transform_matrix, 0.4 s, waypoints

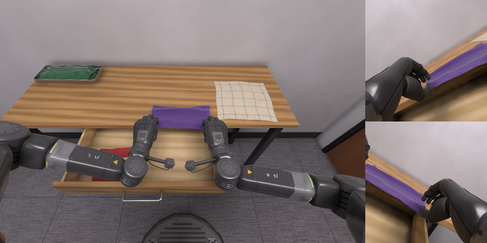R 459 -90 852, 68 10 -73, 73 0 68, 18, tips 15 30 124, 21 63 125, 4 64 125, -12 64 122, -27 66 110. L 467 107 851, 68 -10 -73, -73 0 -68, 18, tips 15 -30 124, 21 -63 125, 4 -64 125, -12 -64 122, -28 -66 110. Base. Head 0 50. Camera 87 0 1379, 61 0 -79, 0 -100 0
right matrix: -0.069 0.734 0.676 0.459 0.995 0.001 0.101 -0.090 0.074 0.680 -0.730 0.852; gripper: 0.018; thumb: 0.015 0.030 0.124; index: 0.021 0.063 0.125; middle: 0.004 0.064 0.125; ring: -0.012 0.064 0.122; little: -0.027 0.066 0.110
left matrix: -0.066 -0.731 0.679 0.467 -0.995 -0.001 -0.098 0.107 0.072 -0.683 -0.727 0.851; gripper: 0.018; thumb: 0.015 -0.030 0.124; index: 0.021 -0.063 0.125; middle: 0.004 -0.064 0.125; ring: -0.012 -0.064 0.122; little: -0.028 -0.066 0.110
base: 0.000 0.000 0.000
head: 0.000 0.872

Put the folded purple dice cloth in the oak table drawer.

right matrix: -0.069 0.734 0.676 0.451 0.995 0.001 0.100 -0.090 0.073 0.680 -0.730 0.855; gripper: 0.019; index: 0.021 0.064 0.125; ring: -0.013 0.064 0.122
left matrix: -0.066 -0.731 0.680 0.459 -0.995 -0.001 -0.098 0.107 0.072 -0.683 -0.727 0.855; thumb: 0.015 -0.030 0.125; middle: 0.004 -0.063 0.125; ring: -0.013 -0.063 0.122
